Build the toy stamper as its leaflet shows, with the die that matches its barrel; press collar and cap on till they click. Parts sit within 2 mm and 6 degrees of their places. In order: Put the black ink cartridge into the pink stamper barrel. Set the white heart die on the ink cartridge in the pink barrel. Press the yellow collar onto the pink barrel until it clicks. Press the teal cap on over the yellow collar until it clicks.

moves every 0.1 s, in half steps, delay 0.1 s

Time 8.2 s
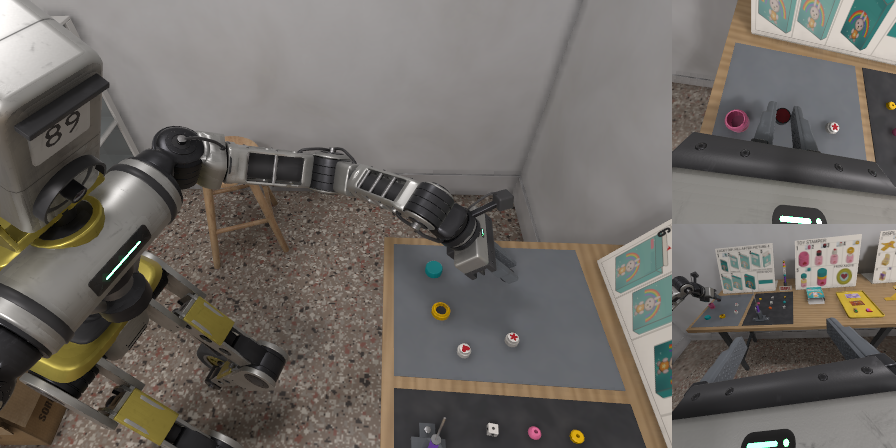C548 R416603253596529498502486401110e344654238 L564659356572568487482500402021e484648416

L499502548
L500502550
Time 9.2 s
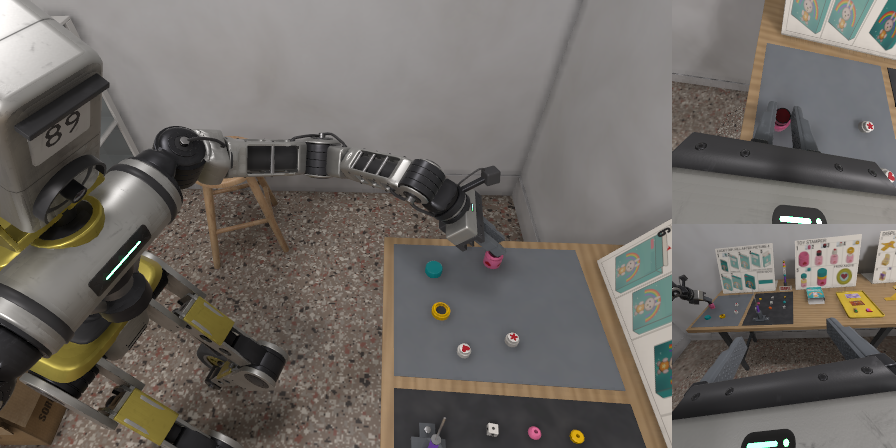C548 R416603253596529498502486401110e344654238 L564661373572568487482500402021e479648430

L500512500
L500510500
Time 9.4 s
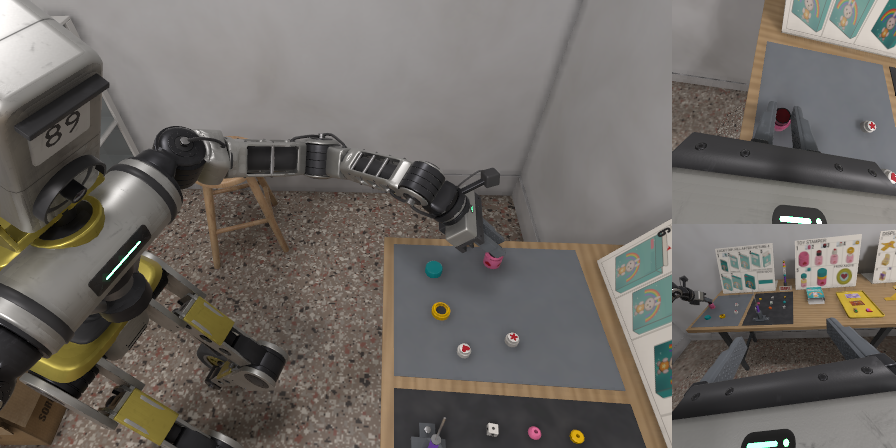C548 R416603253596529498502486401110e344654238 L564662373572568487482500402021e478649430

L500506500
hold
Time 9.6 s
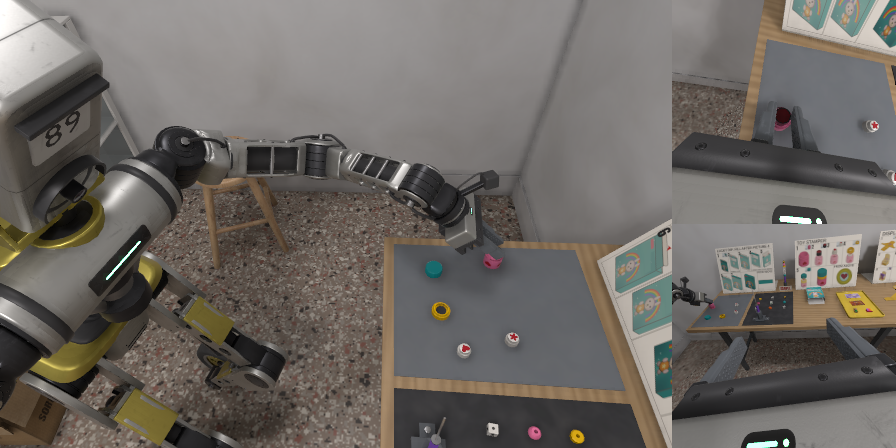C548 R416603253596529498502486401110e344654238 L564663373572568487482500402021e478649430

hold
L500500500500500500517
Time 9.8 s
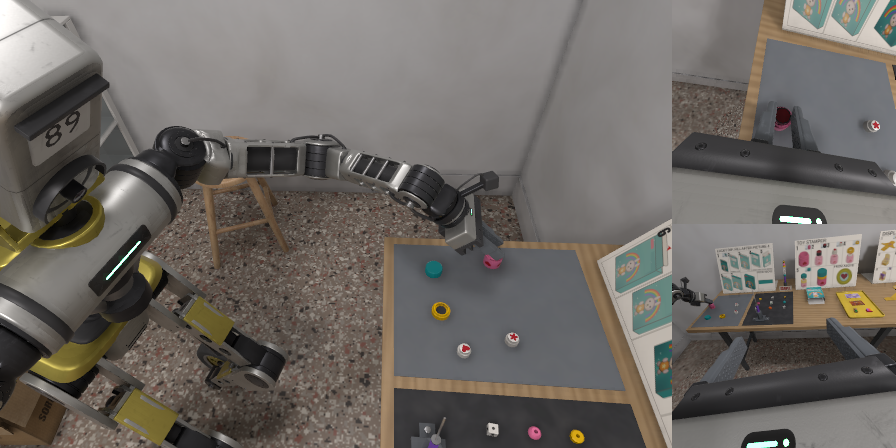C548 R416603253596529498502486401110e344654238 L564664373572568487482500402021e478649430

hold
hold
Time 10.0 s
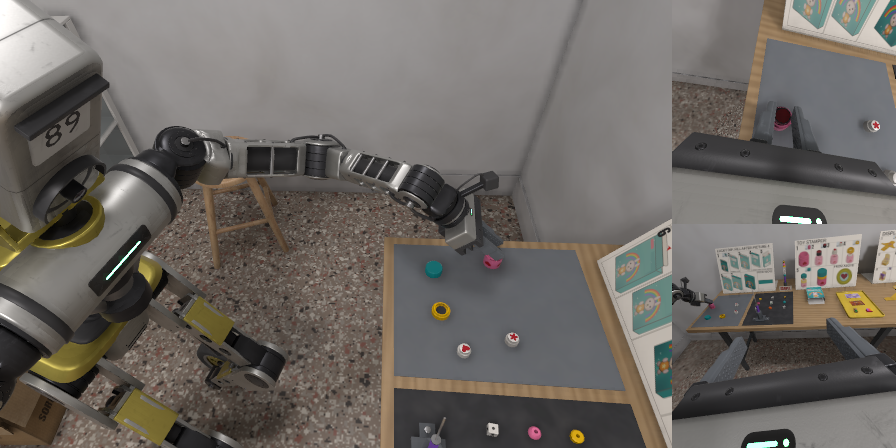C548 R416603253596529498502486401110e344654238 L564664373572568487482500402037e478649430

hold
hold
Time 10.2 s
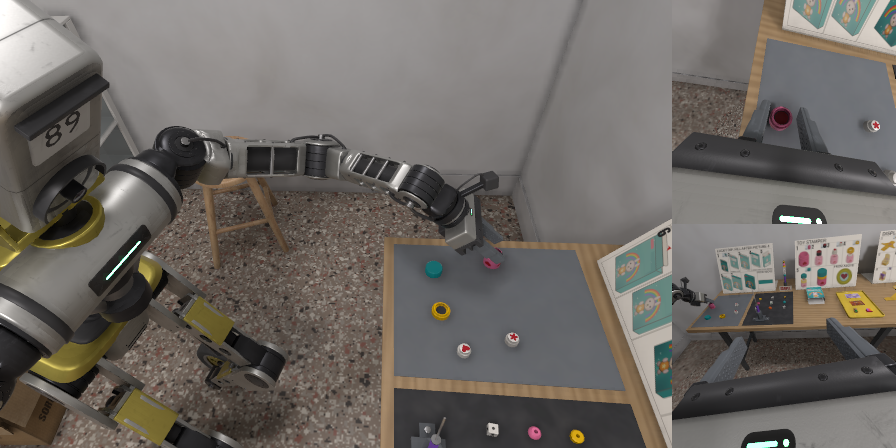C548 R416603253596529498502486401110e344654238 L564664373572568487482500402038e478649430

hold
L495484487500502500504
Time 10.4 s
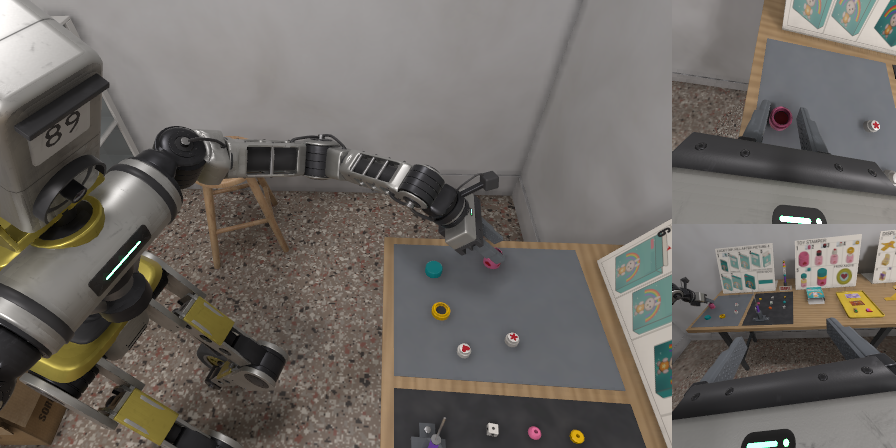C548 R416603253596529498502486401110e344654238 L564664373572568487482500402038e478649430

L484470470500506500500
L471480439502514501500
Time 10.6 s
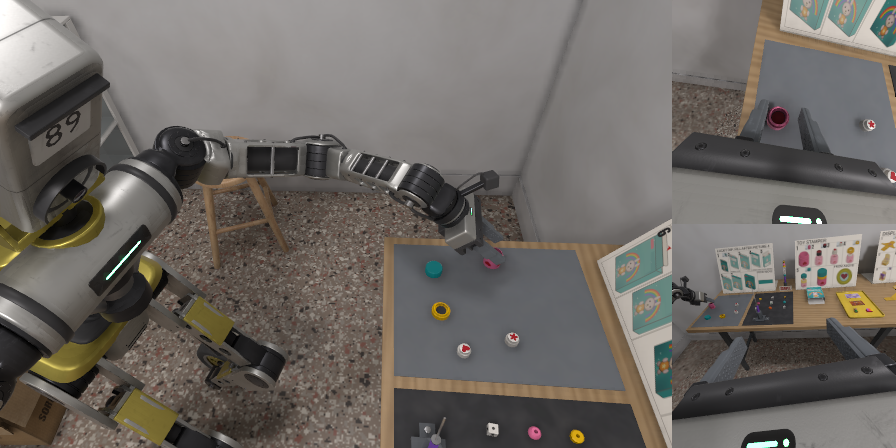C548 R416603253596529498502486401110e344654238 L563661371572568486481500402042e478649430

L459498414501520503500
L453506403501522503500
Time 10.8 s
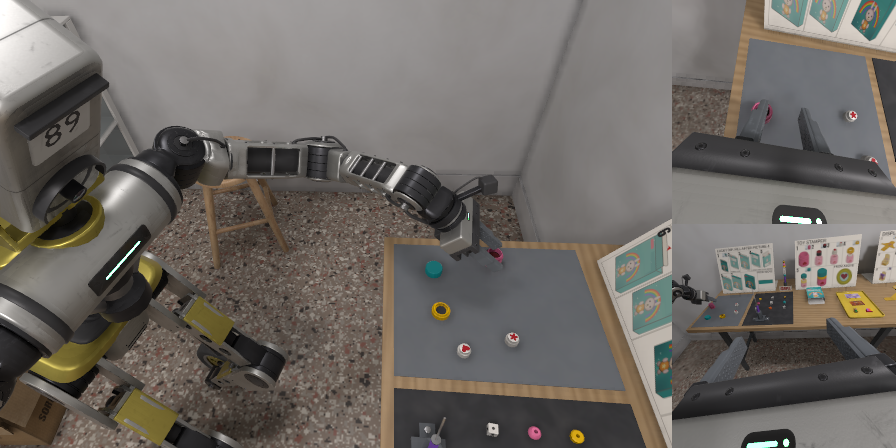C548 R416603253596529498502486401110e344654238 L559660363570569482475500403042e480648427

L450508403502522501500
L451510401502522501500
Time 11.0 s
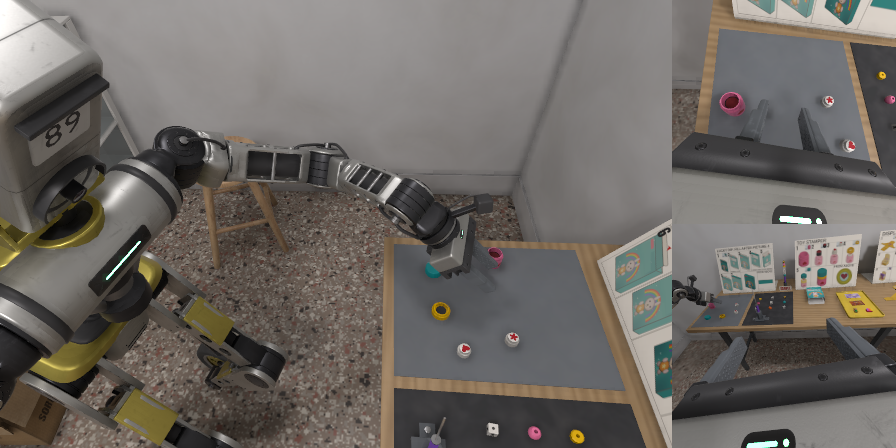C548 R416603253596529498502486401110e344654238 L554661352568569476467500406042e481650423

L451510404501520503500
L456508415499518502500
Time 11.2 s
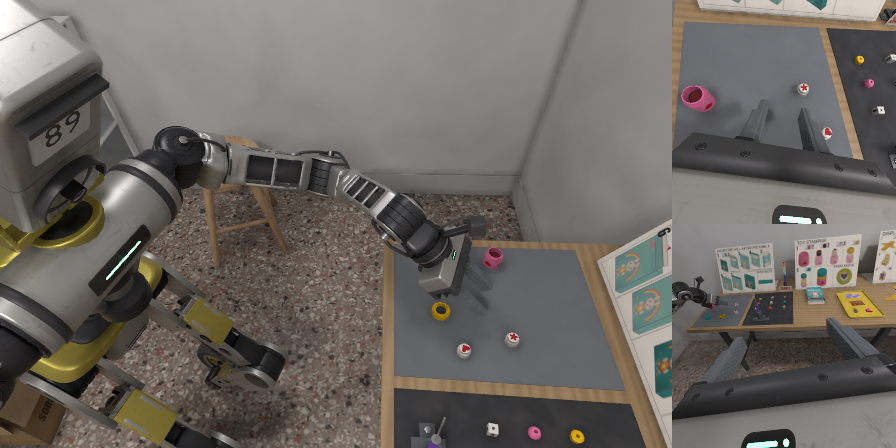C548 R416603253596529498502486401110e344654238 L549662342565570471459501409042e482651418

L462508428499516502500
L473506448500512500500
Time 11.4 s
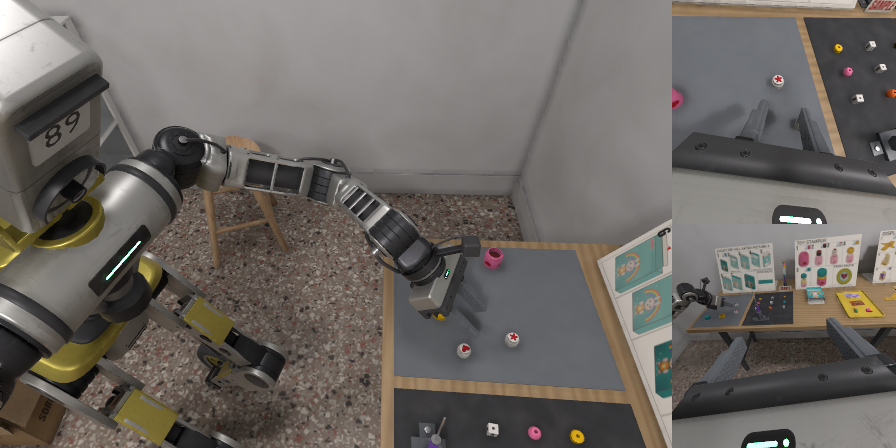C548 R416603253596529498502486401110e344654238 L544662333563570467454500411042e483652413

L483504464500508500500
L491502482
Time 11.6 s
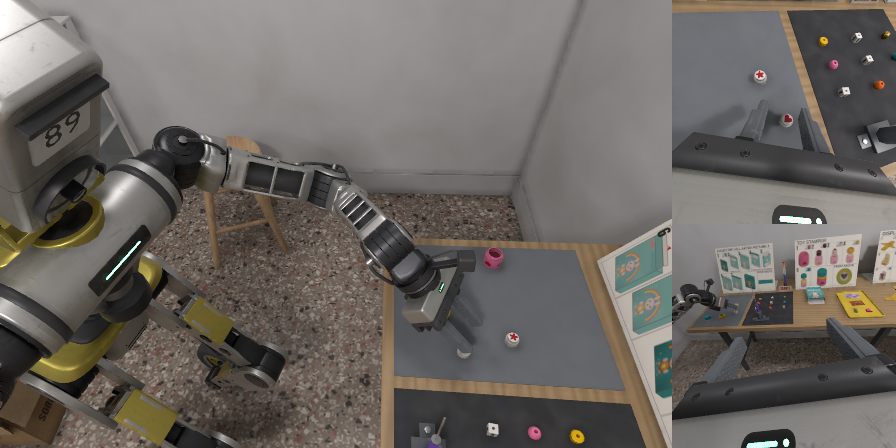C548 R416603253596529498502486401110e344654238 L541663327562570465450500413042e483652409

hold
hold
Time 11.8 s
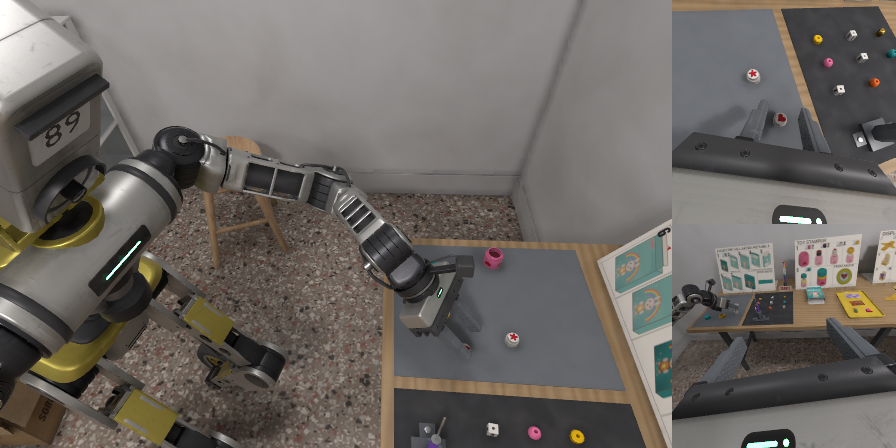C548 R416603253596529498502486401110e344654238 L540663326561570464449500414042e483652408

hold
L500512500500502500494
L500524500500502500492
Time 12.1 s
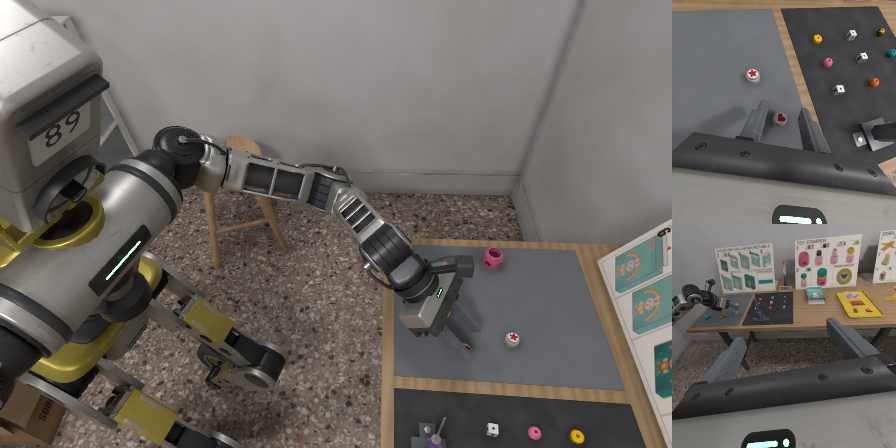C548 R416603253596529498502486401110e344654238 L540663326561570464449500414042e483653408

L500528500
L500522500
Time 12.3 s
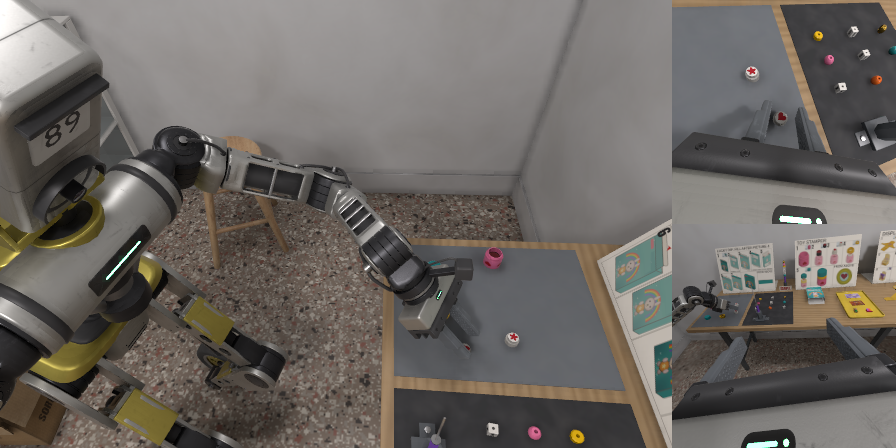C548 R416603253596529498502486401110e344654238 L540666326561570463449500414034e482654409

L500512500
hold
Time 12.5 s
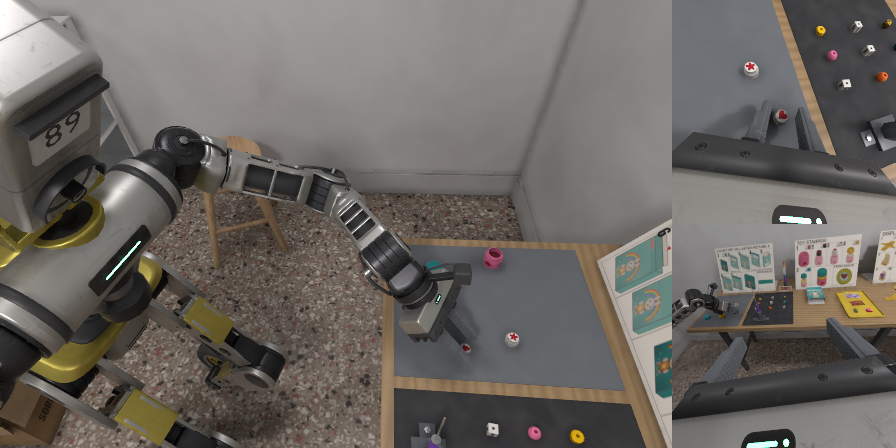C548 R416603253596529498502486401110e344654238 L540668326561570463449500414034e482655409

hold
L500500500500500500478
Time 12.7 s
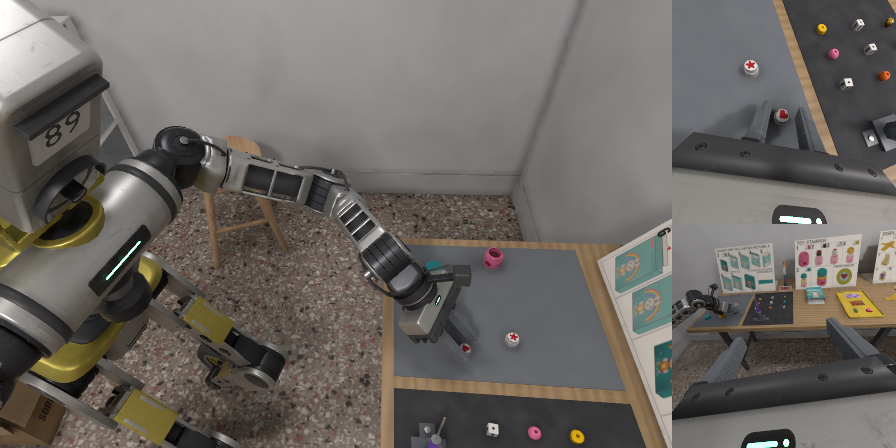C548 R416603253596529498502486401110e344654238 L540669326561570463449500414034e482655409

hold
hold
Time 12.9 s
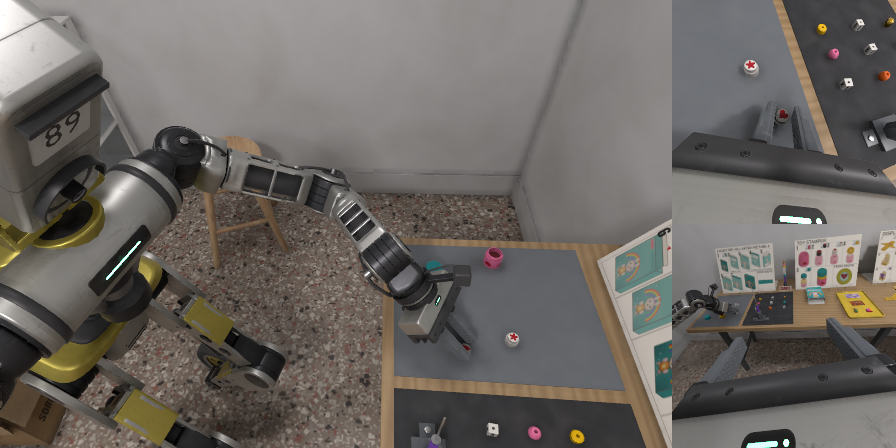C548 R416603253596529498502486401110e344654238 L540669326561570464449500414016e482655409

hold
L502496501
L506476509
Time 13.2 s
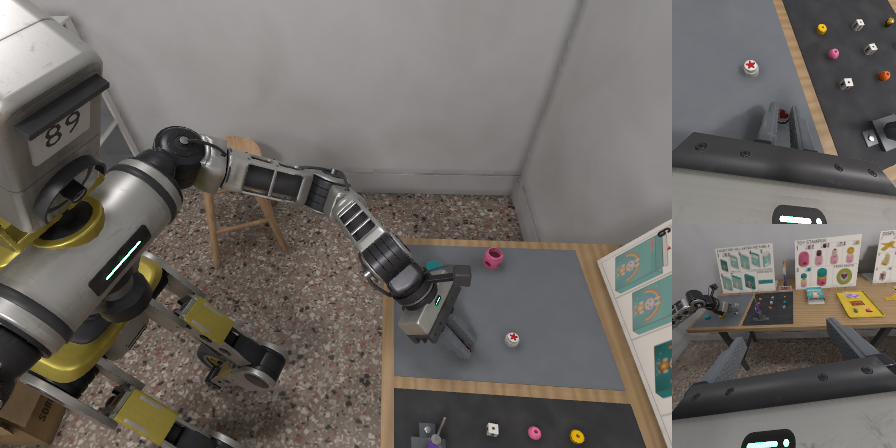C548 R416603253596529498502486401110e344654238 L540669326561570464449500414016e482655409

L513456521500498500500
L526450544502490501500
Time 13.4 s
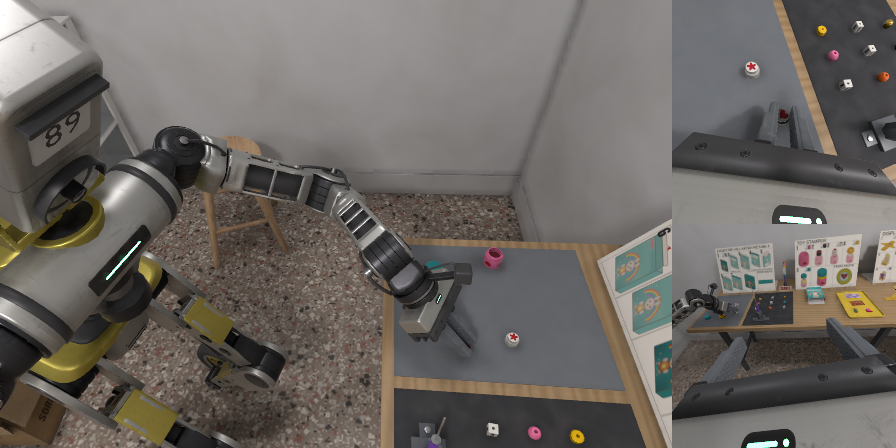C548 R416603253596529498502486401110e344654238 L541667327561570463449500414016e482654409

L539456567502482501500
L550472587500474500500
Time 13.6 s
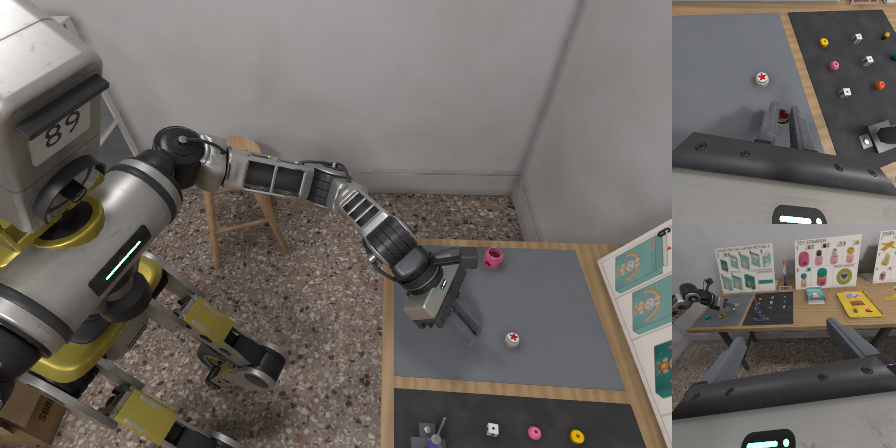C548 R416603253596529498502486401110e344654238 L543661331562571466451500413016e483651411

L553492596500468500500
L550502590500468500500
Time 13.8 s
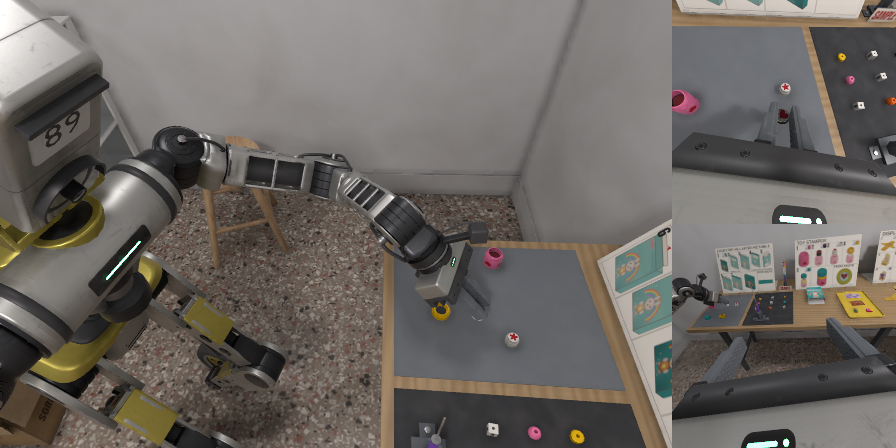C548 R416603253596529498502486401110e344654238 L549658340565571472460500409016e484649414

L542502577500472500500
L531500557500480500500
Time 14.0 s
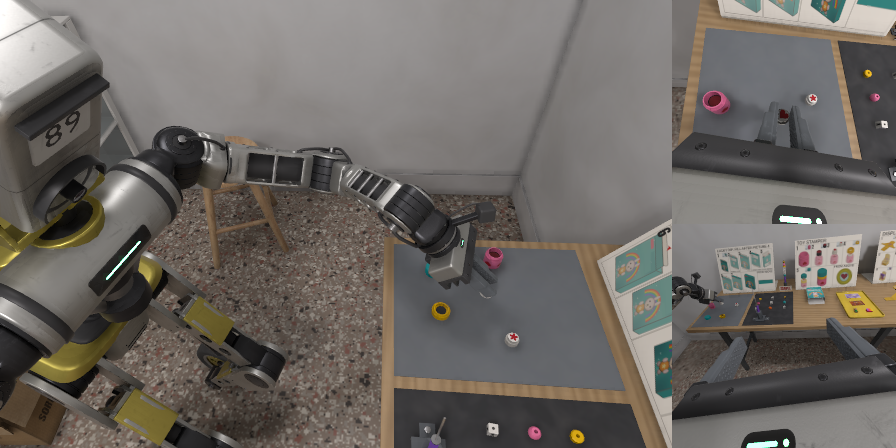C548 R416603253596529498502486401110e344654238 L554658350568571480471500404016e483648418

L522500539500488500500
L512502518500494500500
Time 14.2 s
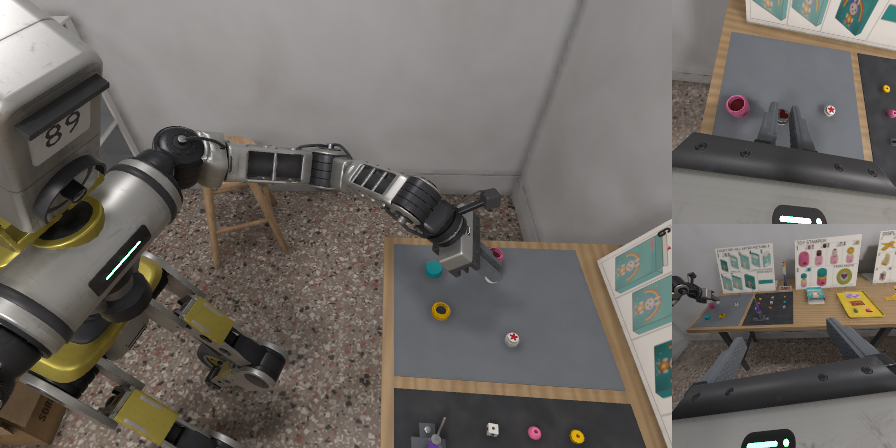C548 R416603253596529498502486401110e344654238 L558658357569571485479500402016e483648420

L504500505
hold
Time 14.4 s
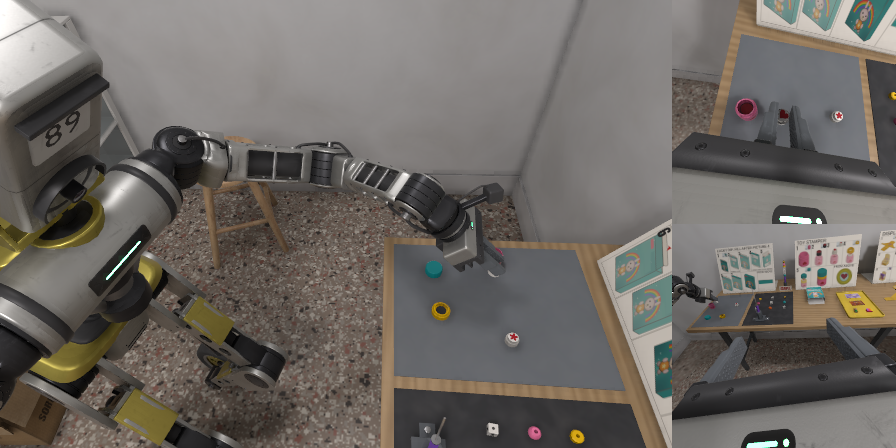C548 R416603253596529498502486401110e344654238 L560658359569571487481500402016e483647421

hold
hold
L508502524
